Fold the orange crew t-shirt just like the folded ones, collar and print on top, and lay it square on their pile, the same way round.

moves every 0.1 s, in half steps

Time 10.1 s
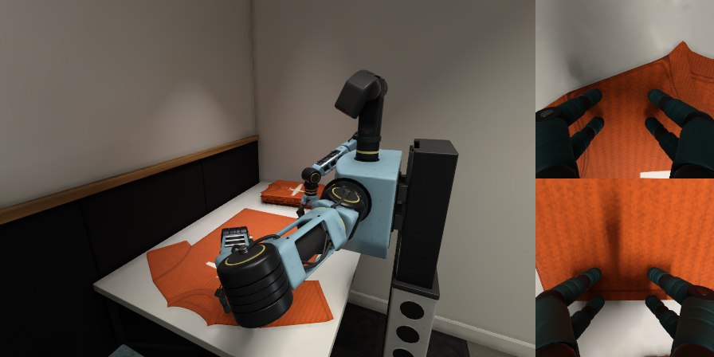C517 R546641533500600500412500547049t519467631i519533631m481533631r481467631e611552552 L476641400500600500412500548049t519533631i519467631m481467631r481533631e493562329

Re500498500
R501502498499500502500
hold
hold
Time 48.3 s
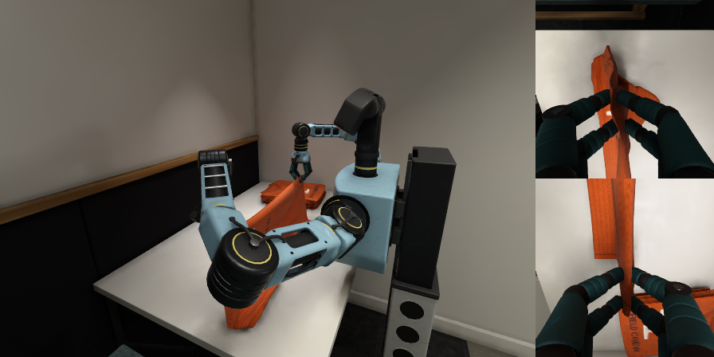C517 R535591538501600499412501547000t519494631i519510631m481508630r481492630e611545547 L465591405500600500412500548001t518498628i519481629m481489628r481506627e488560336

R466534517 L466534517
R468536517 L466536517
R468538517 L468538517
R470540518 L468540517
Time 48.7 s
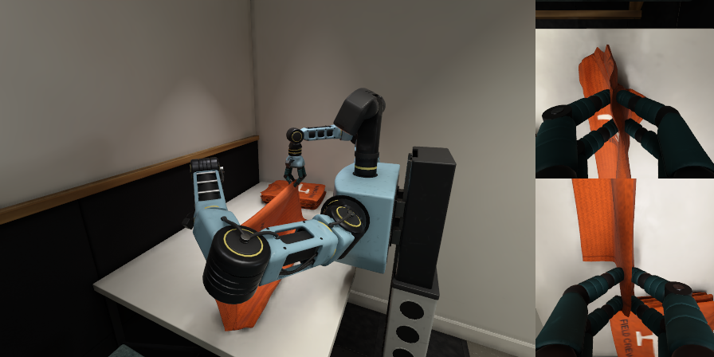C517 R528597541501600499412501547000t519494631i519510631m481508630r481492630e605543547 L458598409500600500412500548001t518498628i519481629m481489628r481506627e485561339

R470540518 L468540516
R470540516 L468540516
R470540516 L470540516
R470540516 L470542516
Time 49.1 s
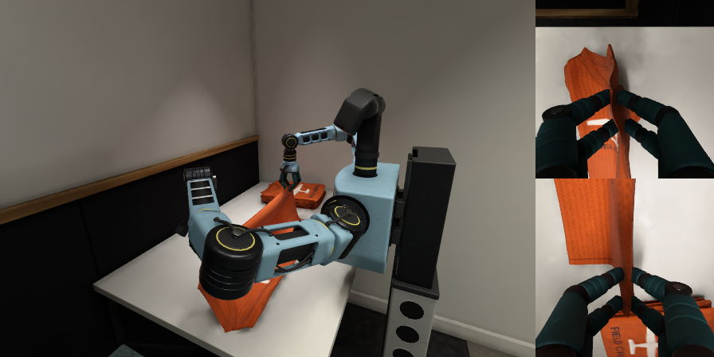C517 R524603544501600499412501547000t519494631i519510631m481508630r481492630e599541547 L453603411500600500412500548001t518498628i519481629m481489628r481506627e483561342

R470540516 L470542516
R470540516 L470542516
R470540516 L470540516e484496525
R470540516 L471540514
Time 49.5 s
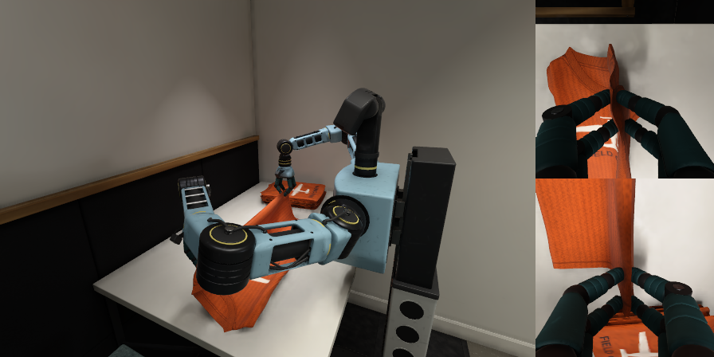C517 R517611548501600499412501547000t519494631i519510631m481508630r481492630e593541548 L447611415500600500412500548001t518498628i519481629m481489628r481506627e480562345

R471540514 L471540514
R471542514501500502500 L471542514
R471542514 L470542516
R473542515 L472542517
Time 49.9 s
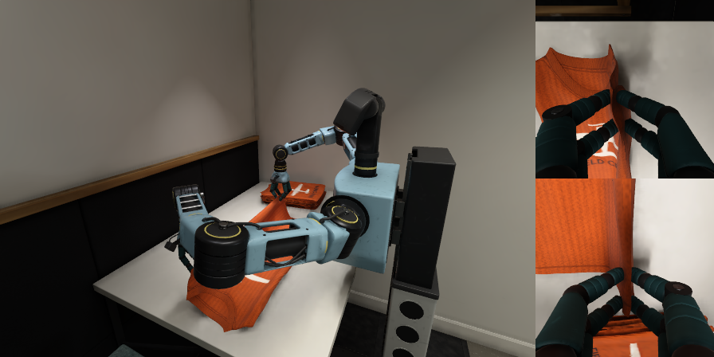C517 R513617550501600500412501547000t519494631i519510631m481508630r481492630e586542548 L443618417500600500412500548001t518498628i519481629m481489628r481506627e478562349

R473542515 L472542517
R473542515 L473542515
R473542515 L473542515
R473542515 L473544515
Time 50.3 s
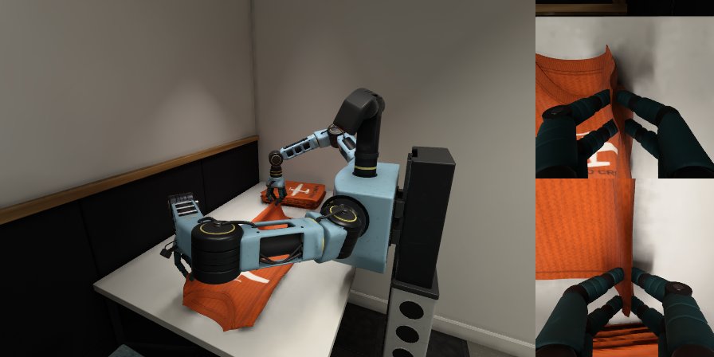C517 R507625553500600500412500547000t519494631i519510631m481508630r481492630e580544548 L437626420500600500412500548001t518498628i519481629m481489628r481506627e475564353

R473542515 L473544515
R473542513 L473544515
R473542513 L475542513
R476540511 L475540513
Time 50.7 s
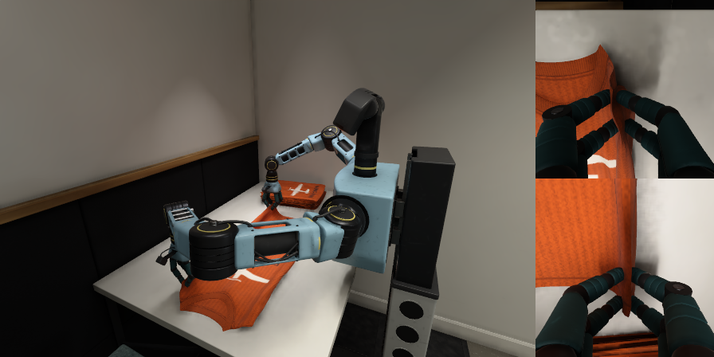C517 R502632555500600500412500547000t519494631i519510631m481508630r481492630e573548548 L432633423500600500412500548001t518498628i519481629m481489628r481506627e473567358

R478538512 L478538512
R480536511 L480536511
R483532509 L485532508
R486526506 L488528507
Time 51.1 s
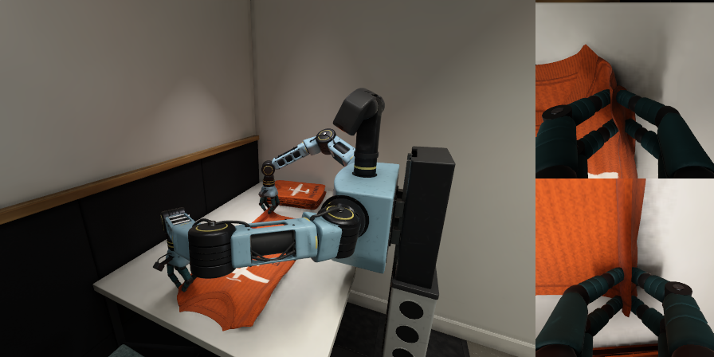C517 R498638558500600500412500547000t519494631i519510631m481508630r481492630e568551547 L428639425500600500412500548001t518498628i519481629m481489628r481506627e471569363

R490522505 L490524505
R493516504 L493516504
R495512503 L495512503
hold
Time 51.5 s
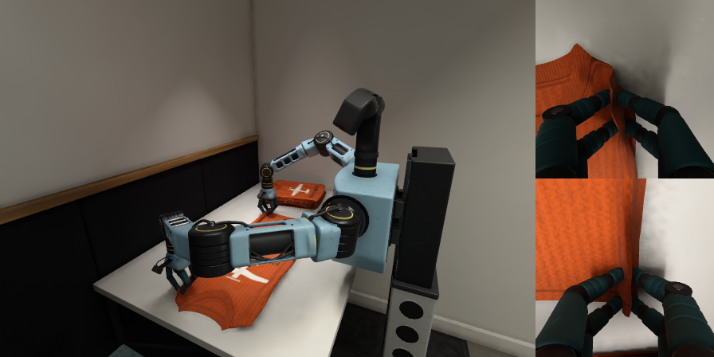C517 R497641558500600500412500547000t519494631i519510631m481508630r481492630e565553547 L427642426500600500412500548001t518498628i519481629m481489628r481506627e470570365

hold
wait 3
R504498499 L505498497
R509492497 L510492495
R517484493 L515484492
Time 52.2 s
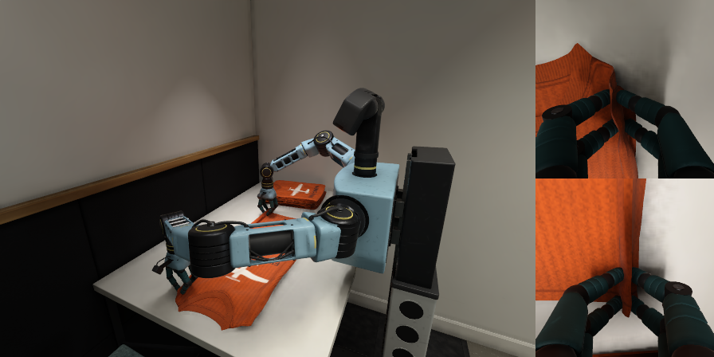C517 R497640558500600500412500547000t519494631i519510631m481508630r481492630e566553547 L427641426500600500412500548001t518498628i519481629m481489628r481506627e471570364

R522476488 L522476488
R530468484 L528466483e509478476
R535460481 L535458481
R542452479 L542452479
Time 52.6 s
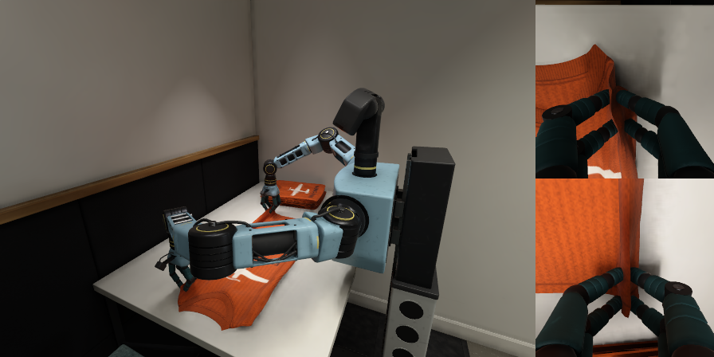C517 R501635556499600500412499547000t519494631i519510631m481508630r481492630e571549548 L431636423499600500412499548001t518498628i519481629m481489628r481506627e472567360

R547448476 L547446476
R549444475 L549444475
R552442474 L550442473
R554444472 L552442474499498498500
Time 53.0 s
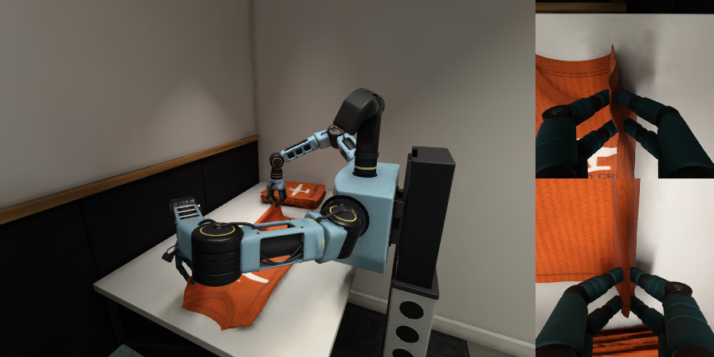C517 R508627552499600500412499547000t519494631i519510631m481508630r481492630e581545548 L438628420499600501412499548001t518498628i519481629m481489628r481506627e476565352

R554444472 L552442472
R554444472 L552442472
R554444472 L555442471
R557444471 L555444471
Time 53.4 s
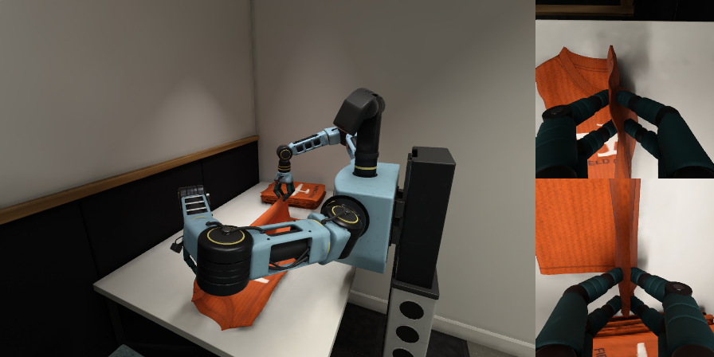C517 R518616547499600500412499547000t519494631i519510631m481508630r481492630e593543548 L448616415500600500412500547001t518498628i519481629m481489628r481506627e480563345

R557444471 L555444471
R557446471 L555444471
R557446471e554516500 L555444471
R557446471e554520500 L557444471
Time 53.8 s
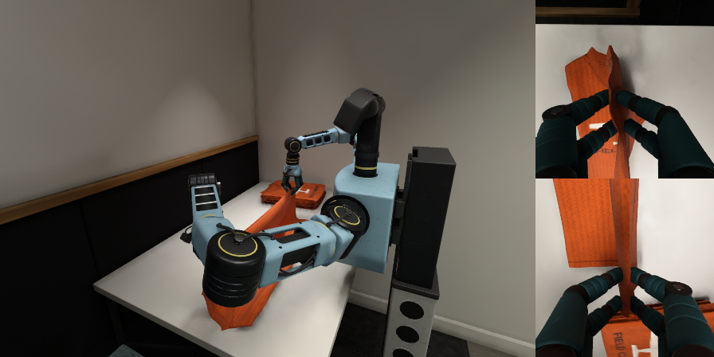C517 R526607543499600500412499547000t519494631i519510631m481508630r481492630e604544548 L456607410500600500412499547001t518498628i519481629m481489628r481506627e485563339

R557446471e548524500 L557446471
R557446471 L557446469
R557448471 L557446469
R557448471 L557448471
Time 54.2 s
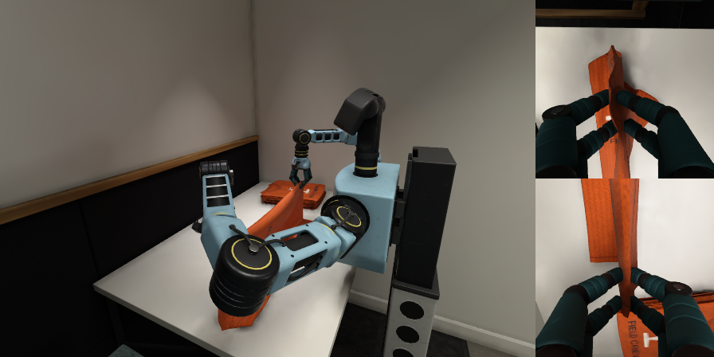C517 R536597537499600500412499547000t519494631i519510631m481508630r481492630e612549548 L467597405500600500412499547001t518498628i519481629m481489628r481506627e489563334

R557450471 L555450471
R554454472 L552454472
R549460475 L547458475
R542466479 L542464477
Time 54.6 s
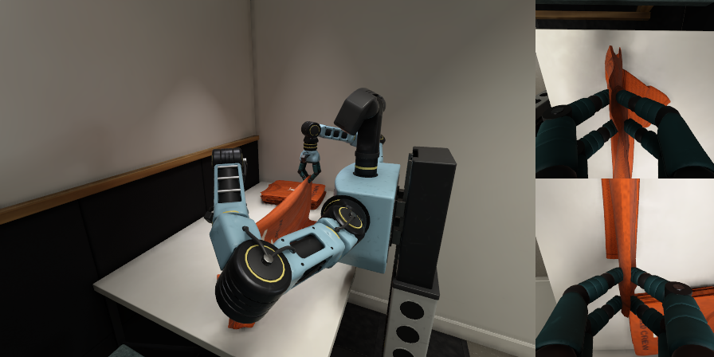C517 R544589533499600500412499547000t519494631i519510631m481508630r481492630e618555548 L474589400500600500412500547001t518498628i519481629m481489628r481506627e492563331

R535472481 L535472481
R527478487 L525480487
R519486491 L517486491
hold
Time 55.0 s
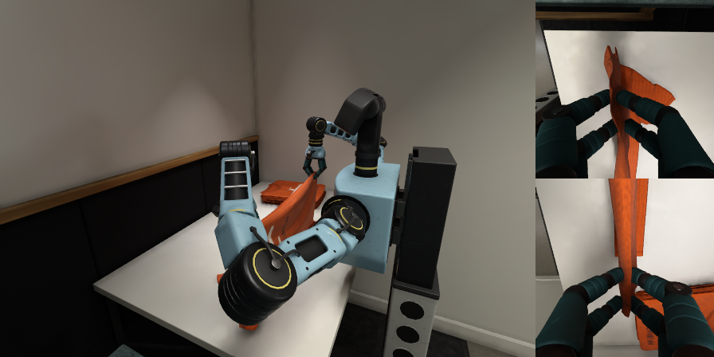C517 R550584530499600500412499547000t519494631i519510631m481508630r481492630e619557548 L480584397500600500412500547001t518498628i519481629m481489628r481506627e494563330

hold
hold
hold
hold
